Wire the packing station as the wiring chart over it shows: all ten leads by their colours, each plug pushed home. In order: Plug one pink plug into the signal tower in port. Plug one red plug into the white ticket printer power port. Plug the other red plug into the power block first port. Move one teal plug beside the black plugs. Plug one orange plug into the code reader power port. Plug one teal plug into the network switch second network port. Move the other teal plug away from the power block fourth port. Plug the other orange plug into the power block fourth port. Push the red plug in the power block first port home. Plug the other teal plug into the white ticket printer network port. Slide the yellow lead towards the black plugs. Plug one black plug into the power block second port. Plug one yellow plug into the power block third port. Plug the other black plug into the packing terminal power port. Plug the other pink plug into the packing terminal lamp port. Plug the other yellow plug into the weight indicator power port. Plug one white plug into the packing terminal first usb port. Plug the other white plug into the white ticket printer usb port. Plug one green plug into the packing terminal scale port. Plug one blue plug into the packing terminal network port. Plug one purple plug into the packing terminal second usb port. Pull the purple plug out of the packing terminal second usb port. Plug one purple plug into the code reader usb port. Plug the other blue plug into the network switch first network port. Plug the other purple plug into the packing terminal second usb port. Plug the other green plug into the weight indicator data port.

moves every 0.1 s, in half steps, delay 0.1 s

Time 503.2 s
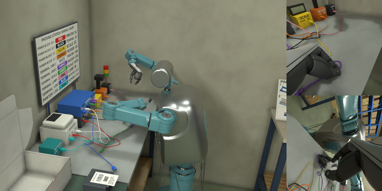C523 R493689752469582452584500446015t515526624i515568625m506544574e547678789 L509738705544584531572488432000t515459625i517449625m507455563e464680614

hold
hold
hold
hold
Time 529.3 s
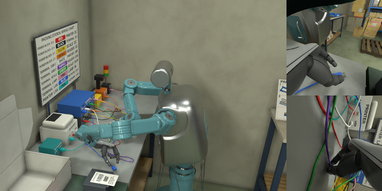C523 R464739670487564575401500483000t515534625i516555626m507543570e487681706 L470732567536571439414500449017t515476625i515431625m507457574e481672549

Rt500492500i499512499m500500502
Rt500497500i500502499m500500501
hold
Rt500501500i500498500
hold
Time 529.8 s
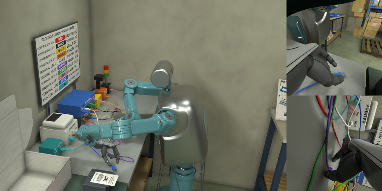C523 R464739670487565575401500483016t515525624i515569625m507543574e487681706 L470732567536571439414500449017t515476625i515431625m507457574e481672549

R500498500i500499500
R498490502
R496480509500494500500
R494472520500480500500e499480543
R494470528500470500500e498486568
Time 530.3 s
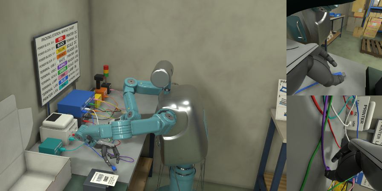C523 R463736671485565575402500480016t515525624i515569625m507543574e487680707 L470732567536571439414500449017t515476625i515431625m507457574e481672549

R491478533500464500500e502486575
R492490528500470500500e505478562
R496496517500484500500e505478534
Re502492510
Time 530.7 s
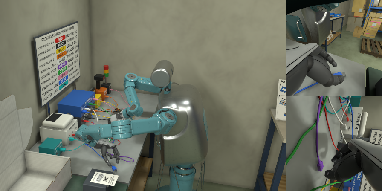C523 R461732677468565569409500459016t515525624i515569625m507543574e488676721 L470732567536571439414500449017t515476625i515431625m507457574e481672549

hold
R500500500500500500500
R502506500t500499500
R507522503500496502500
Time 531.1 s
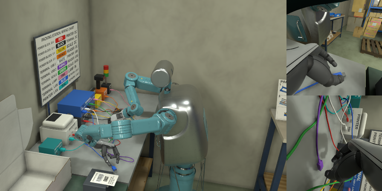C523 R461732677468565569409500458016t515525624i515569625m507543574e488675722 L470732567536571439414500449017t515476625i515431625m507457574e481672549

R509534502
R507532503
R502522502e497524503
R500512500e498518502
